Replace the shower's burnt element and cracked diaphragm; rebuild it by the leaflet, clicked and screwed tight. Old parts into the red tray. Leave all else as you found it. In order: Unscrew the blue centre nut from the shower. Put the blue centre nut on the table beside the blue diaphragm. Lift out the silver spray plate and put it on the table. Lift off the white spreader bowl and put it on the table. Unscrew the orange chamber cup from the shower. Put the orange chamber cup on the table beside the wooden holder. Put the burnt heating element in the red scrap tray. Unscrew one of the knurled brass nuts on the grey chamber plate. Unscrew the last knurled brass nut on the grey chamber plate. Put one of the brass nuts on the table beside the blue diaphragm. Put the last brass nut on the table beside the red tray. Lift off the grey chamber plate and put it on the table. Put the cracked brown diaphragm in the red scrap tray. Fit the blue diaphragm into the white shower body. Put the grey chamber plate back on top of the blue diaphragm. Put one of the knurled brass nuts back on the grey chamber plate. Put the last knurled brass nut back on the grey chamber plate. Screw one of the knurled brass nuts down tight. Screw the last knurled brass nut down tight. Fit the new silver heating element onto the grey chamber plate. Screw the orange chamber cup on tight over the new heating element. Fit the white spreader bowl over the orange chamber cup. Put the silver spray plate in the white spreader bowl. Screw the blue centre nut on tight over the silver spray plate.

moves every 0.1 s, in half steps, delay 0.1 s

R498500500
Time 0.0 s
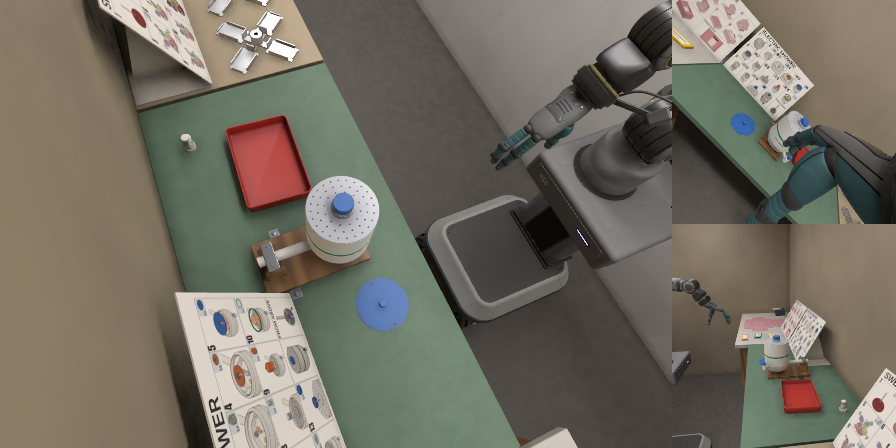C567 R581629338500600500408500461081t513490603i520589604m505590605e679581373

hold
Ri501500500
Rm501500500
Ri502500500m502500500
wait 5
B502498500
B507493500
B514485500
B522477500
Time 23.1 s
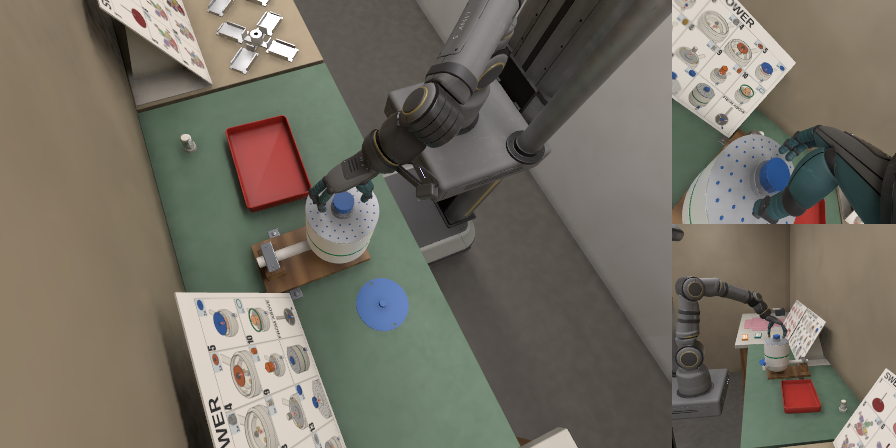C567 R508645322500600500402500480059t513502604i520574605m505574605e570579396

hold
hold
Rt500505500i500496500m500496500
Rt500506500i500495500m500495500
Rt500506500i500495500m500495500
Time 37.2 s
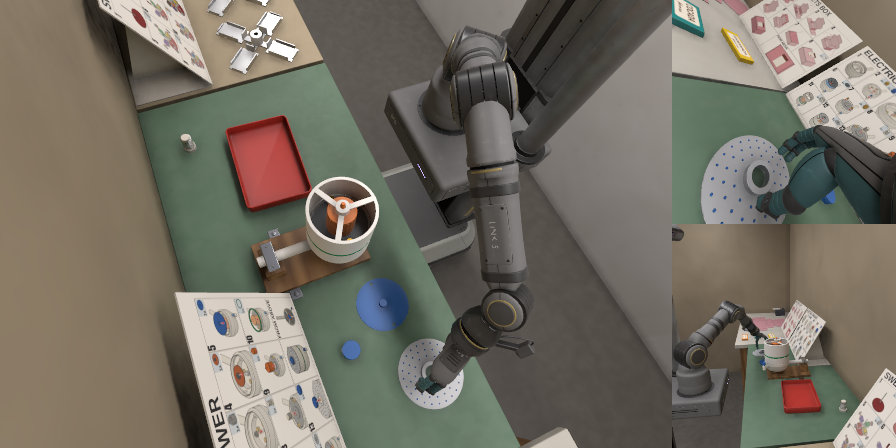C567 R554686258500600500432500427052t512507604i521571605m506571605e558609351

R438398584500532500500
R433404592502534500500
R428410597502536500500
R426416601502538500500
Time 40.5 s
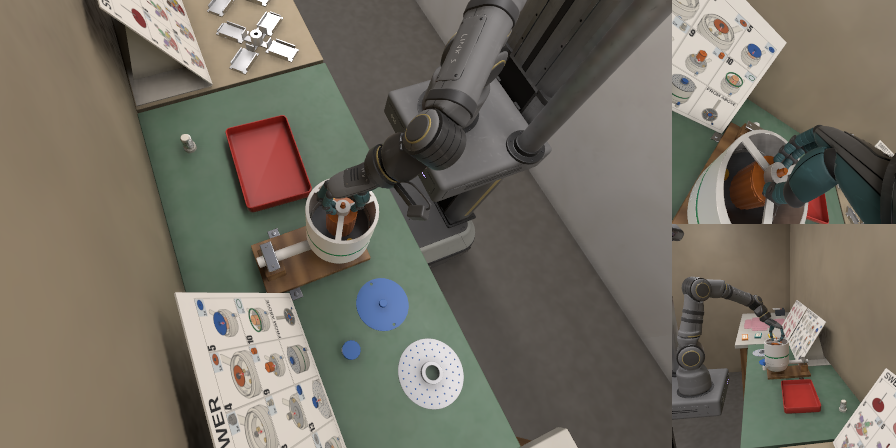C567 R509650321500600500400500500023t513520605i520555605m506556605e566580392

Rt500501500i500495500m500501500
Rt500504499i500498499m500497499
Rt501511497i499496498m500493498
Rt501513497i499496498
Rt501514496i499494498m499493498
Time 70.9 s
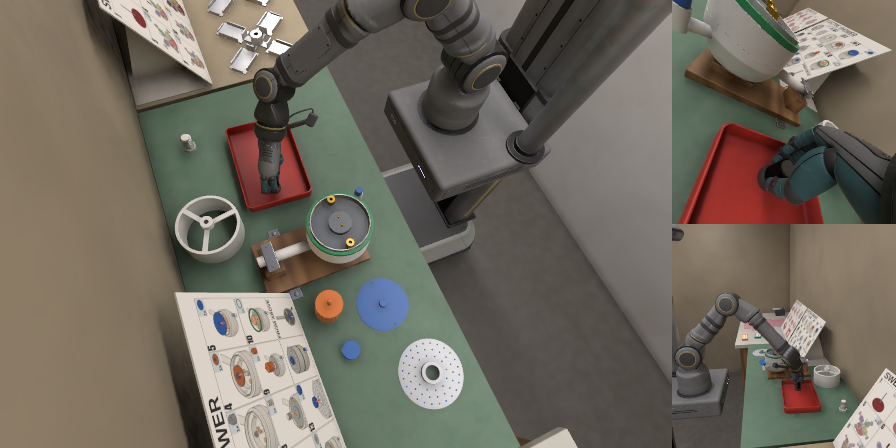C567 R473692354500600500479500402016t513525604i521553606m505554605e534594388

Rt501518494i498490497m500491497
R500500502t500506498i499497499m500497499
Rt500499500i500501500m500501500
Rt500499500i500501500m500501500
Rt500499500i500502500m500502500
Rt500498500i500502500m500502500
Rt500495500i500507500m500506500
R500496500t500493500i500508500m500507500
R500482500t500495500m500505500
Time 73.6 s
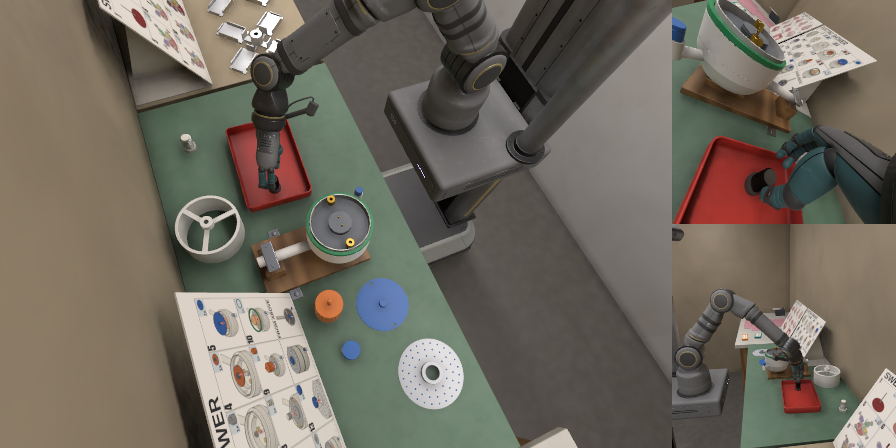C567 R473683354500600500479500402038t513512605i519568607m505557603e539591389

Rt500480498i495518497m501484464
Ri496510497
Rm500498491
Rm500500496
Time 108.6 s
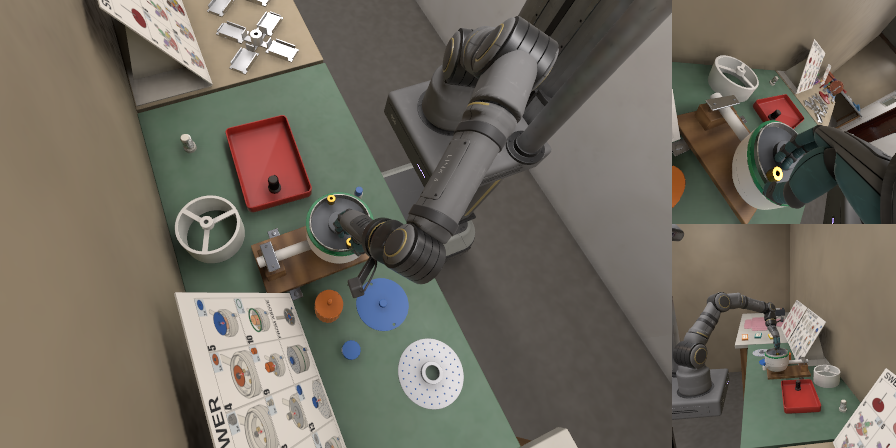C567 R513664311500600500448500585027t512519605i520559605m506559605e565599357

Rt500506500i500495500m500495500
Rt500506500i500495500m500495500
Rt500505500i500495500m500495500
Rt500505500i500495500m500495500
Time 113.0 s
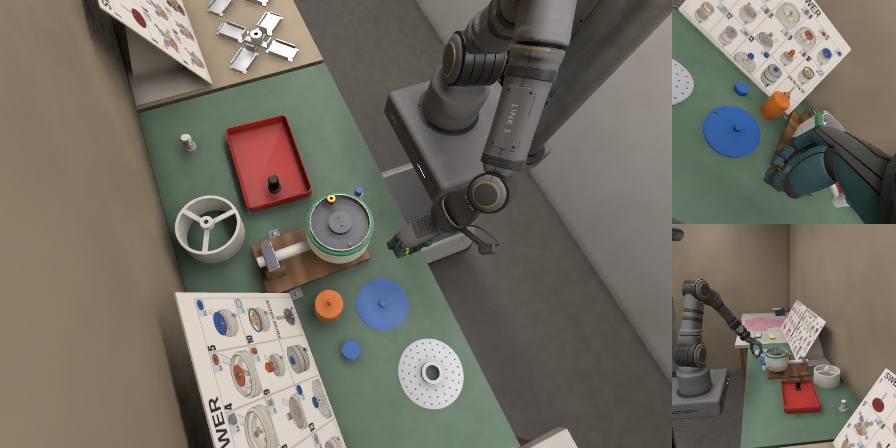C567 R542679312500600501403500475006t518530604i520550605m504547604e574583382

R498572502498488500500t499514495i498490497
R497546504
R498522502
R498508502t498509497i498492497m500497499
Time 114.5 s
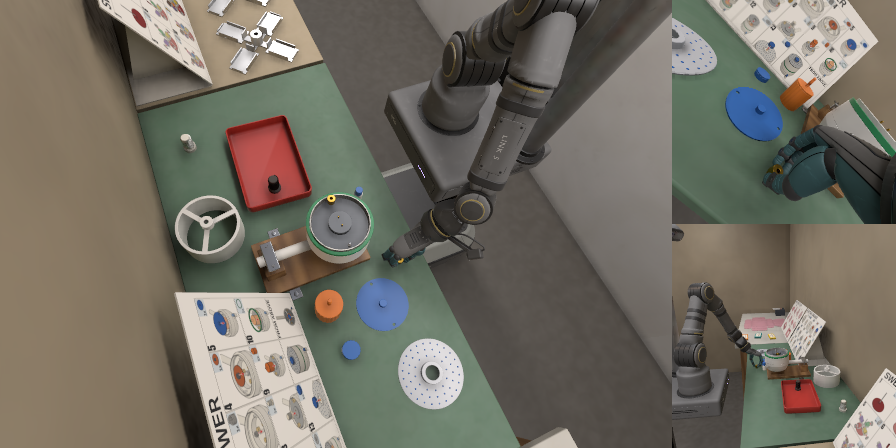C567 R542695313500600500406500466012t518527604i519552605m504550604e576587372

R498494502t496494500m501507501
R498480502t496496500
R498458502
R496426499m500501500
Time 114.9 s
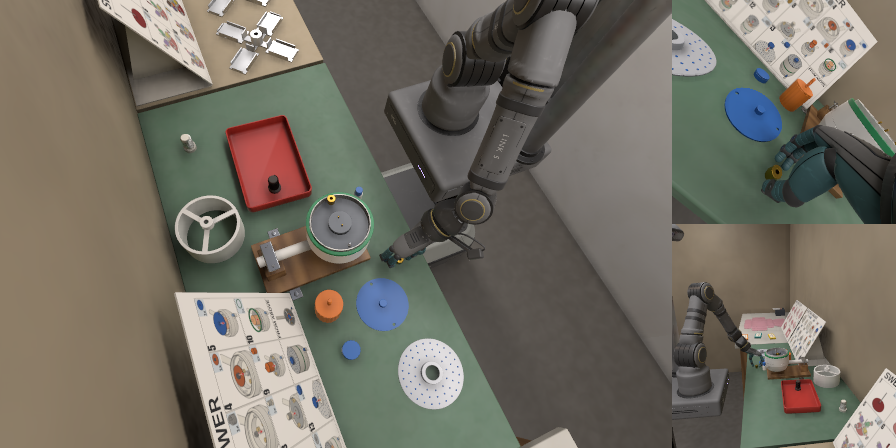C567 R542694313500600500406500467026t515520604i519559605m505558605e576587373

R494398499t499500500
R484376498500496500500
R470366496500490498500
R449366491502482498500
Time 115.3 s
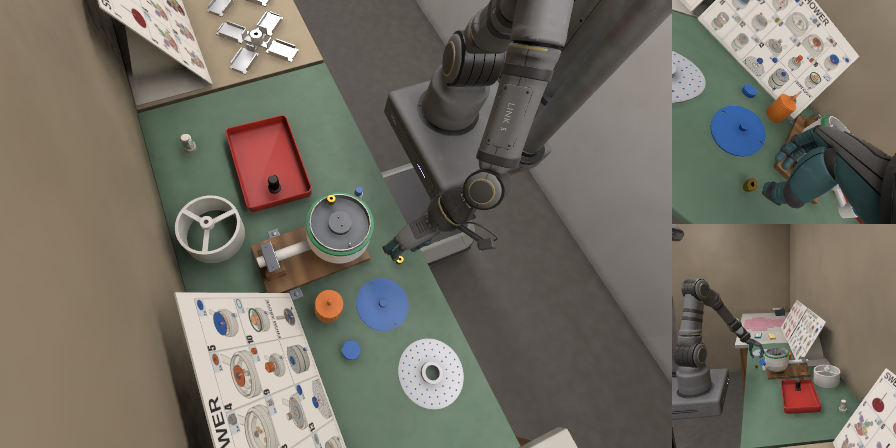C567 R541678312500600500406499466027t513519604i519559605m505559605e574582385

R425376488502474500500
R400396493500464500500
R384418505500456500500
R381448532500446500500
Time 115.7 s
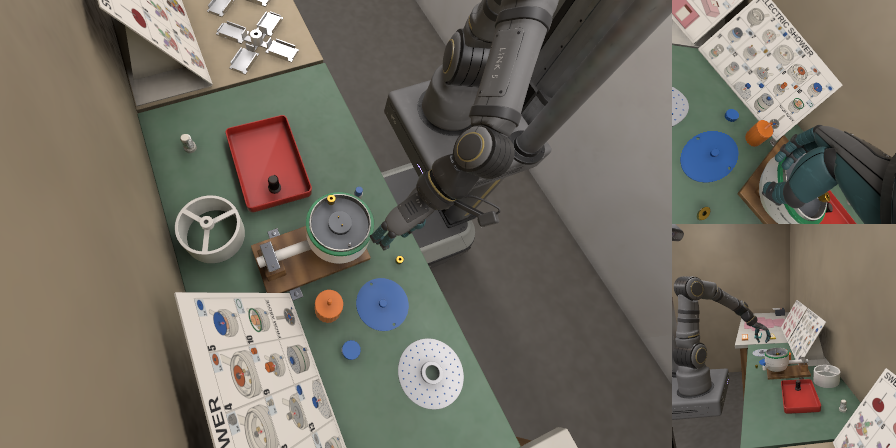C567 R530655311500600500412501453027t513520604i519559605m505559605e572579396

R389476562500442502500
R407508590500442502500
R430532603500448502500
R456556589500462502500
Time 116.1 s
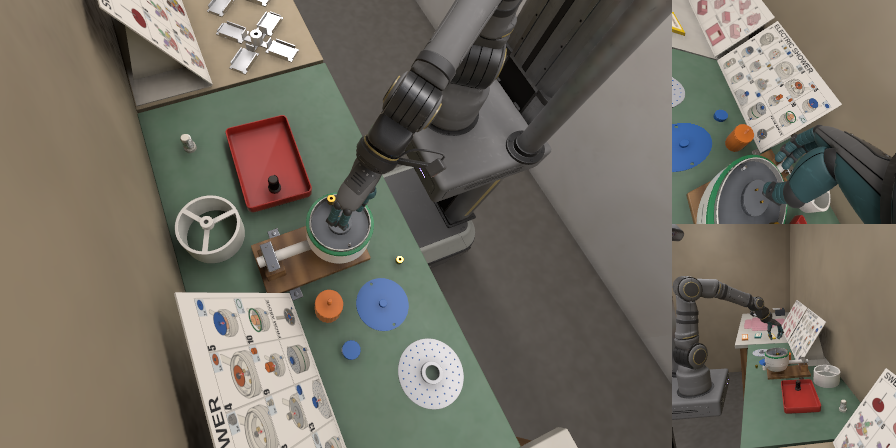C567 R510650319501600500432501426027t513520604i519559605m505559605e570579401

R476568561500474500500
R488564531
R494552513
R497530504
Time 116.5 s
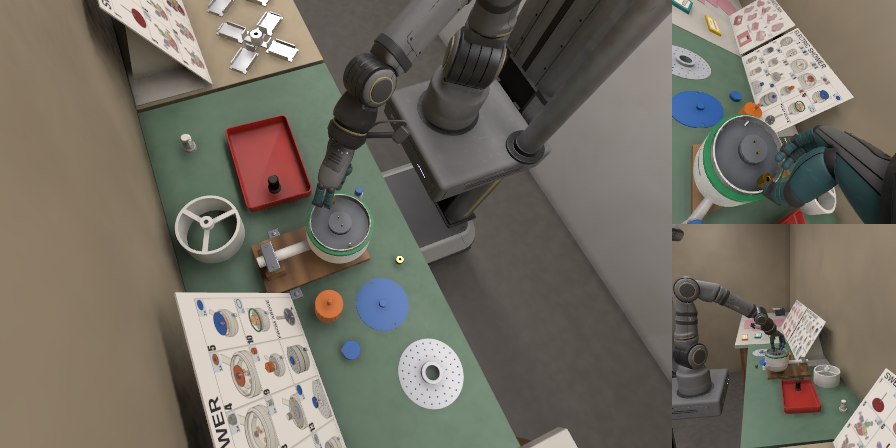C567 R504660332500600500447500415027t513520604i519559605m505559605e568579402

hold
hold
hold
Rt500503500i501498500m500498500
Rt500505500i501496500m500496500
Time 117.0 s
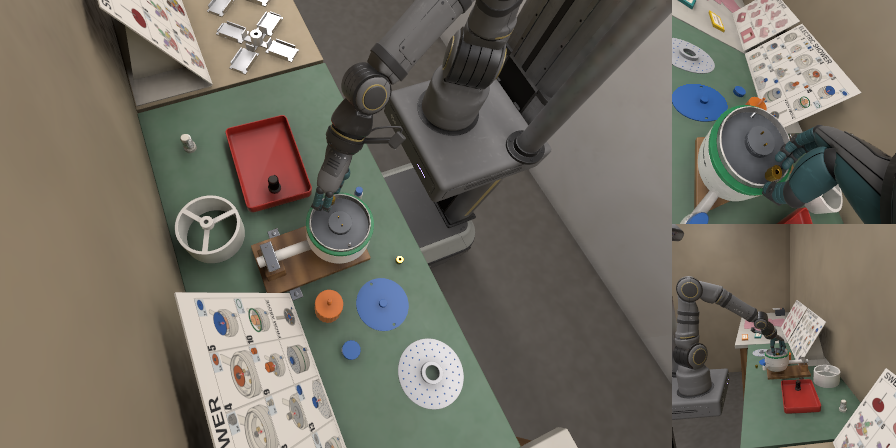C567 R504664332500600500448500415027t513520604i519559605m505559605e568579400

Ri500496500
Rt500504500i500496500m500496500
Rt500504500i500496500m500496500
Rt500504500i500496500m500496500
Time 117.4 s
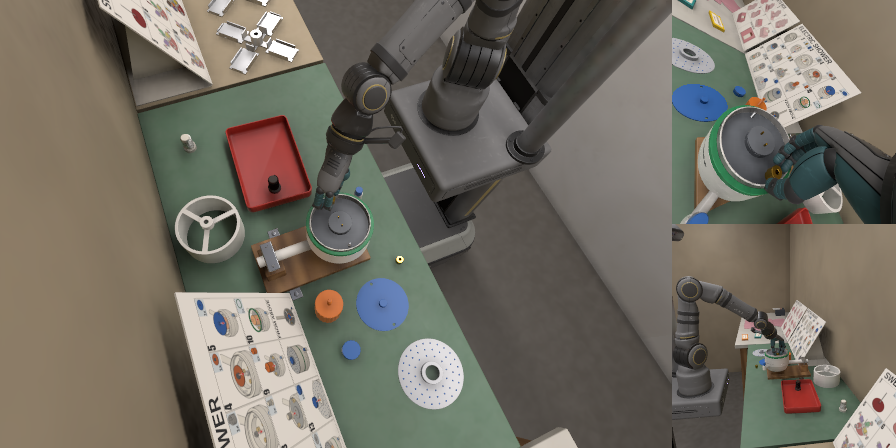C567 R504664332500600500448500415017t513525604i520554605m505554605e568579400

Rt500504500i500495500m500496500
Rt500504500i500495500m500496500
Rt499500500i500497500m500496500
Ri500501500m500498500
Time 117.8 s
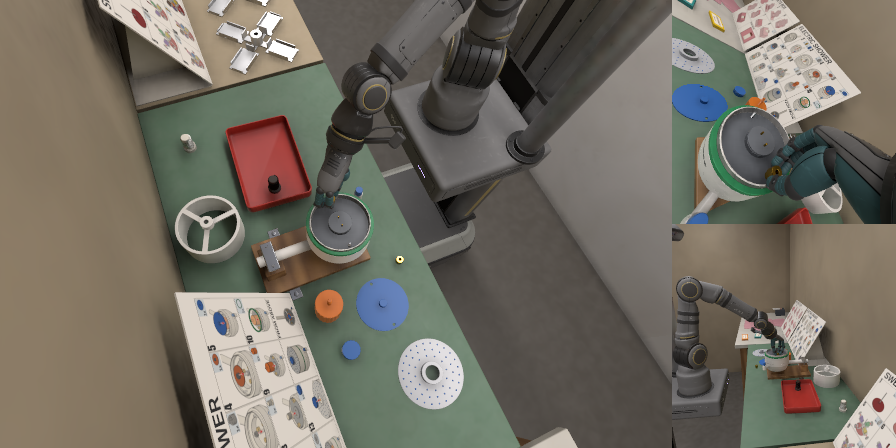C567 R504664332500600500448500415010t513527605i520550606m505550605e568579400

Rt500507498i499497499m500499499
Rt501514496i498494498m500497498
Rm500496498
R500502502i499493498m500495498
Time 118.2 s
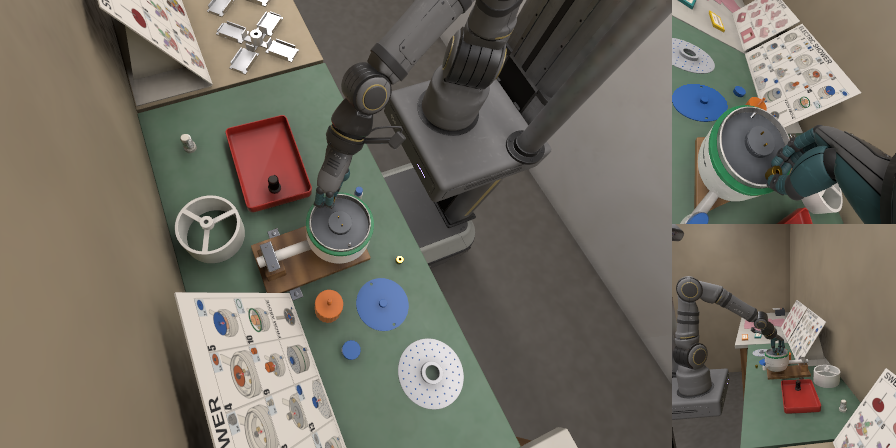C567 R504664332500600500448500415008t513529604i520550605m505550605e568579400

R500504500500496500500
R500504500500480500500
R500504502500460500500
R500502502500434500500t502513495i498493497m500494497
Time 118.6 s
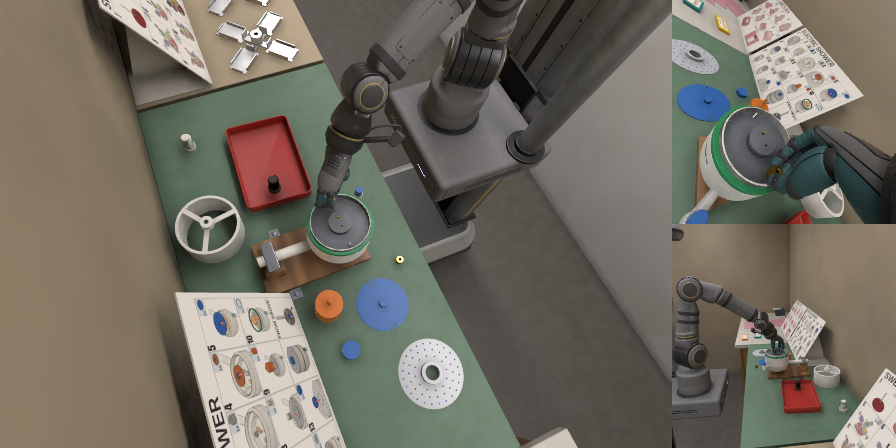C567 R504664332500600500453500412007t513530604i520549606m505550605e568579400

R498502500500414500500t502514495i498492497m500493497e479512433
R498502500498402500500t502515495i498491497
R500500498498404500500m500492497
R500498500498432500500
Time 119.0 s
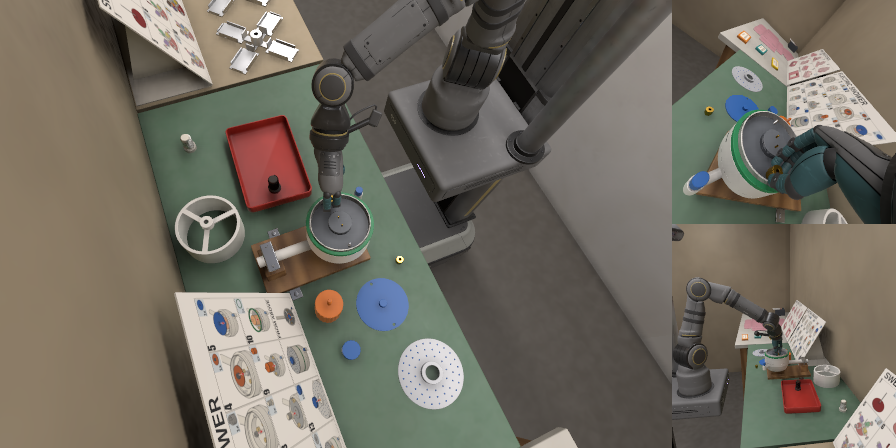C567 R504664333500600501495501400007t513530604i520549605m505550605e564581390

R500498500
R500496500
R500494500t501511497i499494498m499495498
hold
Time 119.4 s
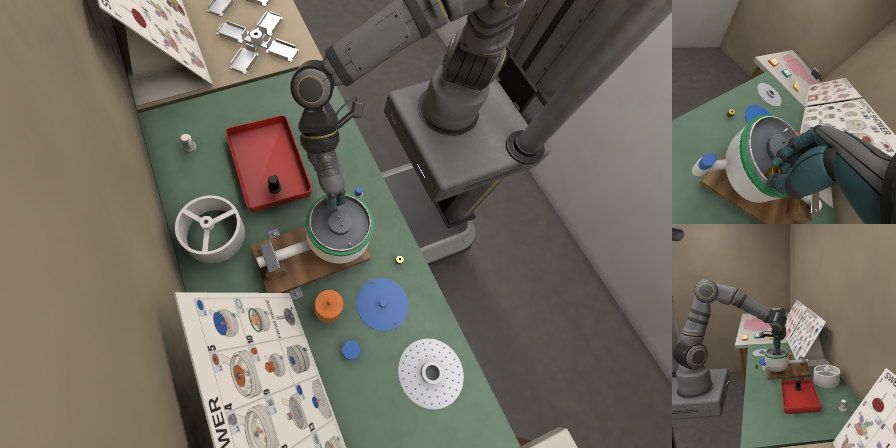C567 R504664332500600500525500403007t513529605i520549606m506549605e560584383

Rt501511496
Ri498494498
hold
hold
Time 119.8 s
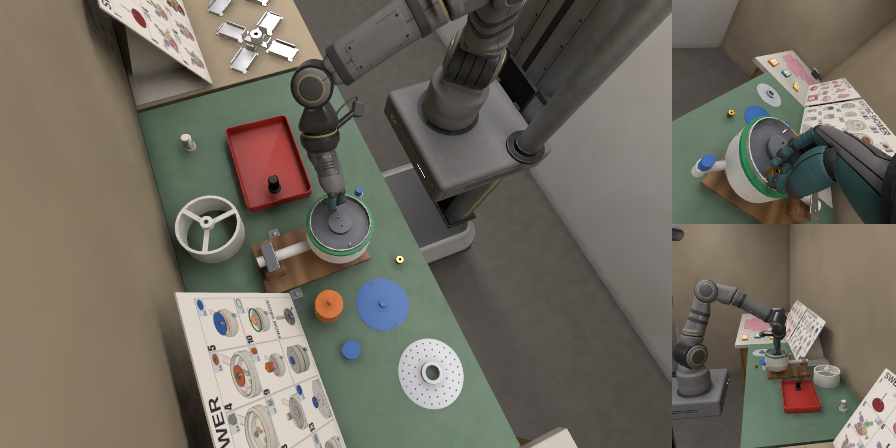C567 R504663332500600500525500403007t513529604i521549606m505549605e560584384

R500482502500502500500
R497462504500506500500
R494432511500520500500
R489414523500536500500
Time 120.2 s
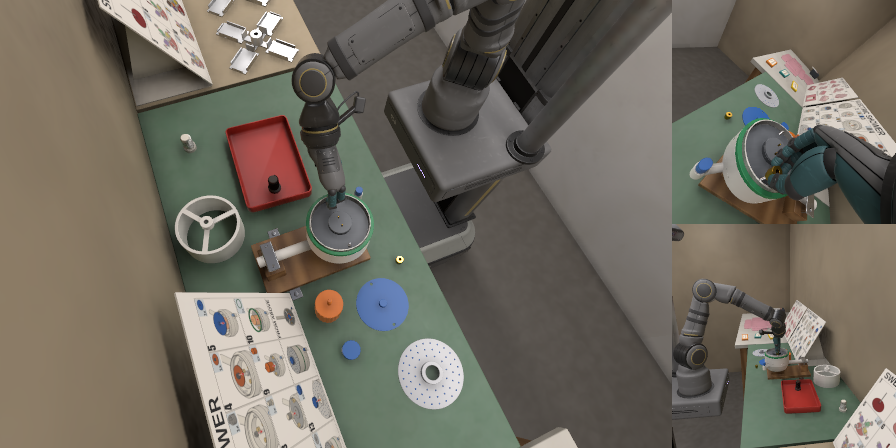C567 R504659333500600500522500403007t513529604i520549606m505549605e561583385

R485408534500546500500
R482422542500546498500t502513496i499493497m500494497
R480466542500542498500t502514495i498492497
R480516542500540500500t502515494m500493496
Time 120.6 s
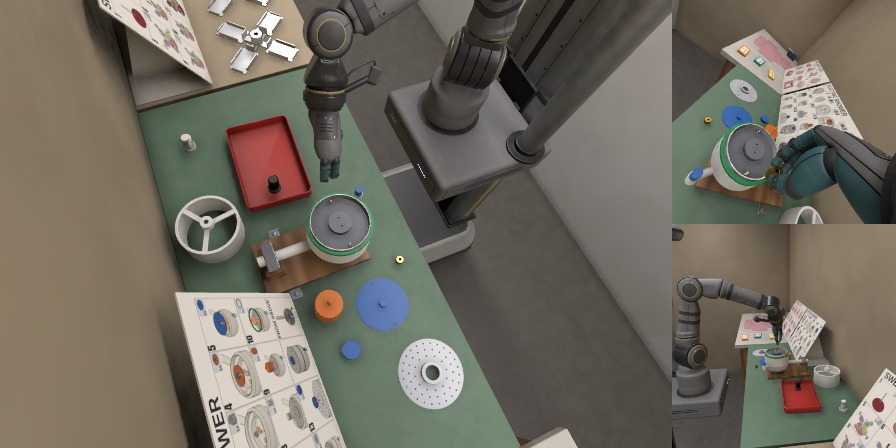C567 R502644338500600500496500400007t513530604i520549605m505549605e566579399

R483570534500546500500i498492497
R488606527500554500500
R492630515500560500500t502515495i499491497
R495638509500564500500
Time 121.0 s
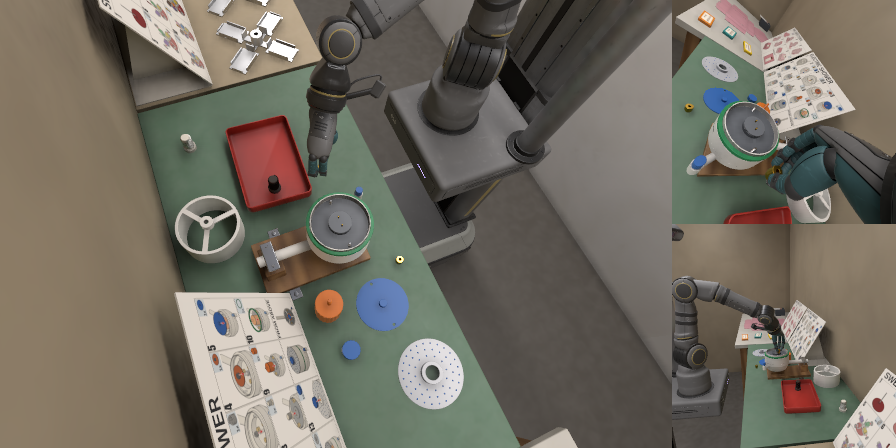C567 R499657344500600500466500406007t513530604i520549605m505549605e568579405

R497626508500558500500
R497610506502552502500
R497598506502546502500
R499592504502542500500e482520421
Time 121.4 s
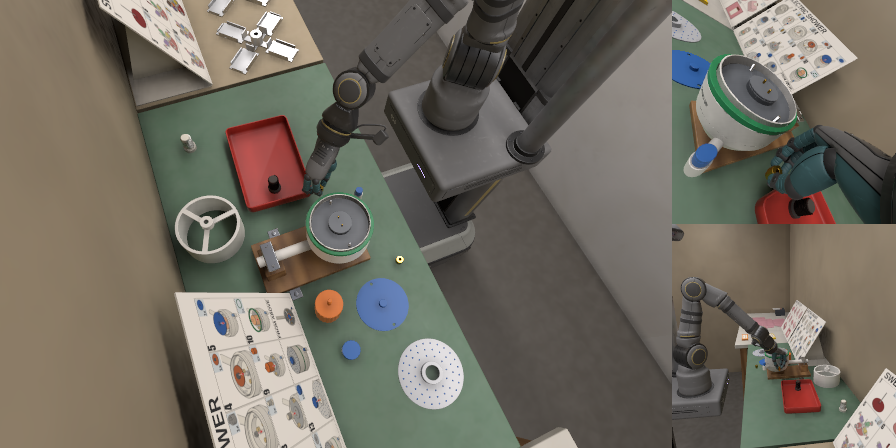C567 R498679345500600499436500423006t513530604i521549605m505549604e565580396

R499586506500536500500e488526410
R499566504500524500500
R496544501
R496522501
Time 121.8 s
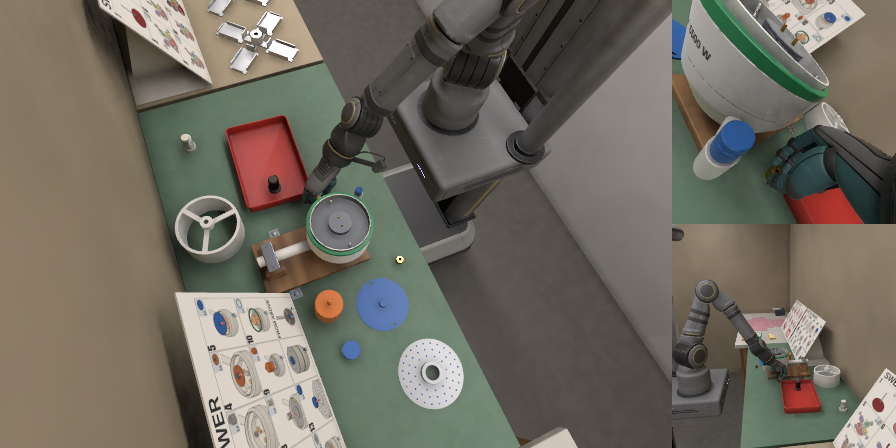C567 R499692346501600500423500437006t513530604i521549605m505549604e563584381

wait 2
R498504500
hold
Rt501512496i498494498m500496498
R498502500t500504499i499498500m500498500
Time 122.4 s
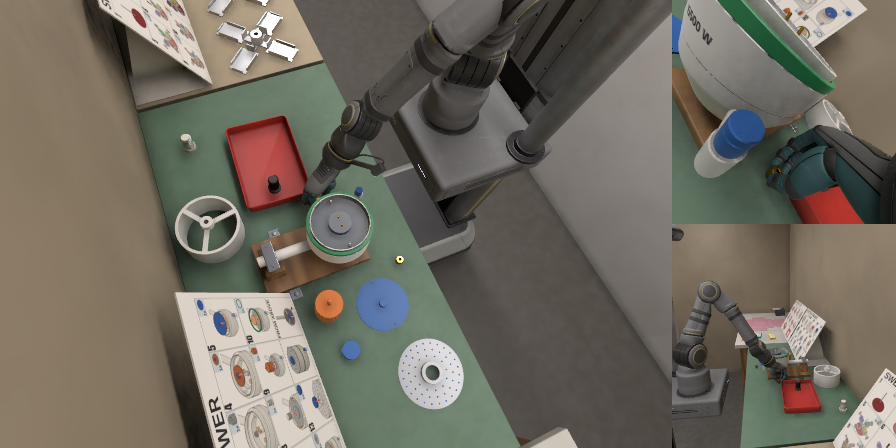C567 R498695346500600500422500438007t513529604i521549605m505548604e562586377

R498500500t500499500i500501500m500501500
Rt500499500i500501500
Rt500499500i500502500m500502500
Rt500498500i500503500m500503500
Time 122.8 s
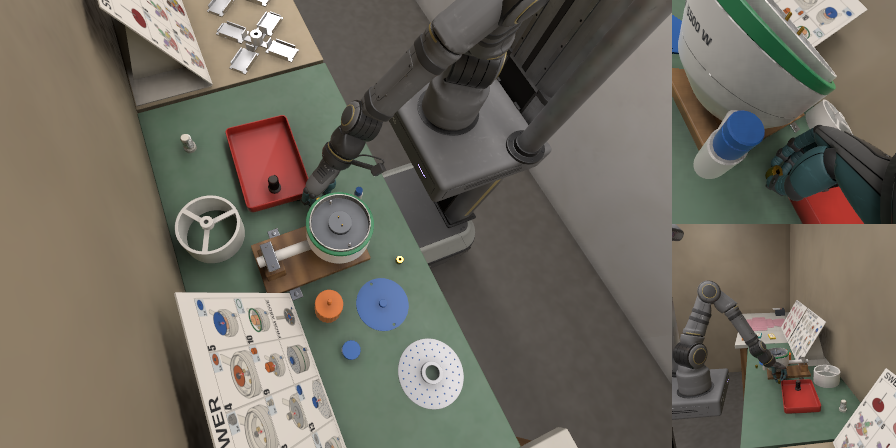C567 R498695346500600500422500438010t513527605i521550606m505550604e562585377

Rt500495499i500507499m500507500
Rt500489500i500511500m500512501
R500496502t500485500i500515500m500516501
R500482502t500483500i499517500m500518501
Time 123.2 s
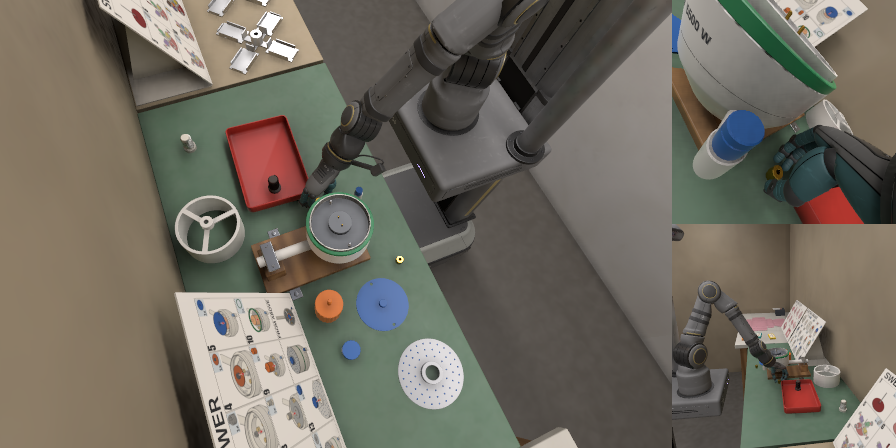C567 R498695346500600500422500438022t513522604i521557605m505557605e562586377

R500466500t500486500i499514500m500514500
R500456500t500491500
R500456500
R500456500
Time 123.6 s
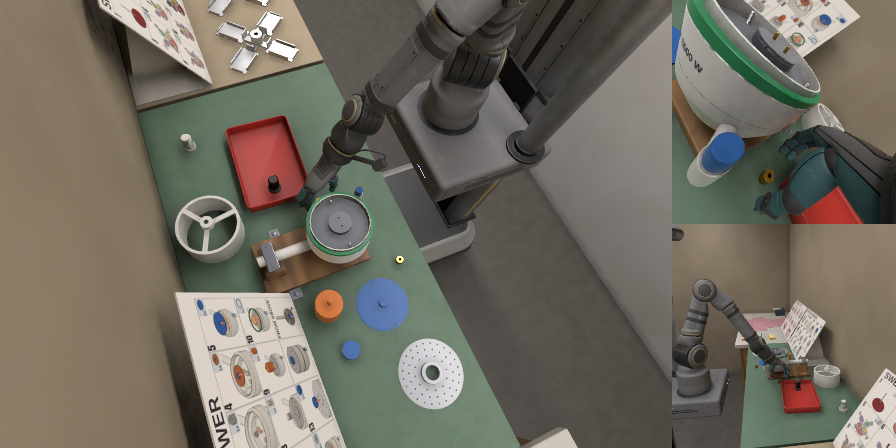C567 R499689346500600500422500438058t513504605i520575606m505575605e563583384

R498456500
R498454500
R498454498500498500500
R500452498502496500500
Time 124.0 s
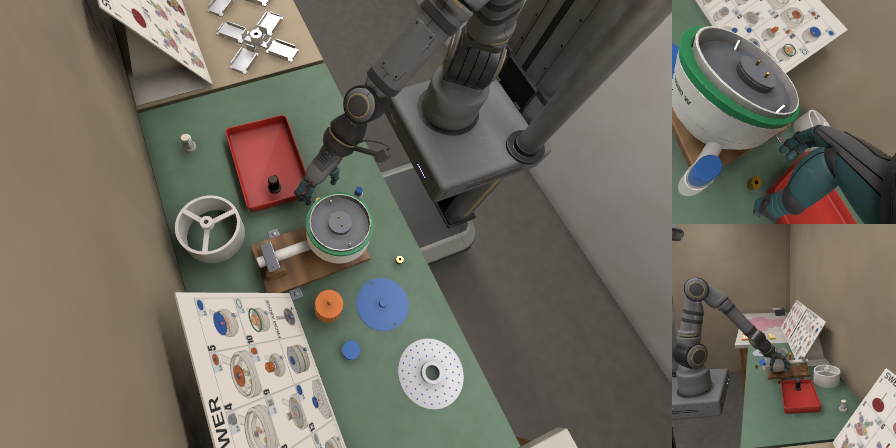C567 R499681345500600499422499438060t513503605i520575606m505576605e565580393

R500452498502494500500
R500452498e500498559
R498450500500496500500
R500446498500494500500
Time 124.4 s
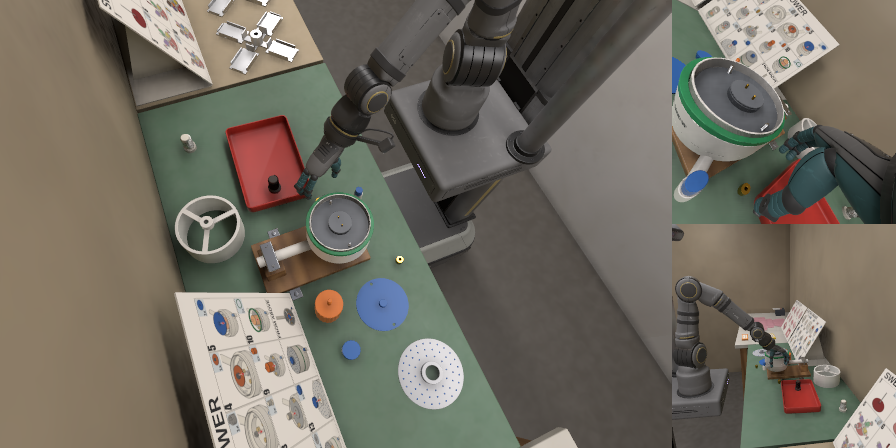C567 R499672345500600500424500435060t513503605i520575606m505576605e567579401

R501420490500484500500
R509392479502470500500
R515382462502448500500
R523396449500428500500e458514543
